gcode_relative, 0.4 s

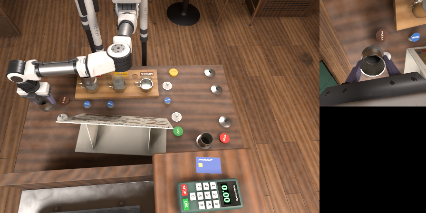R 451 -524 106, 0 -1 -100, 42 91 -1, 59. Base. Camera 1060 -339 973, -36 28 -89, 49 87 7

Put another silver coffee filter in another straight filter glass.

G91 G1 X55.1 Y72.9 Z42.7 A0.0 B0.0 C0.0 S54.7
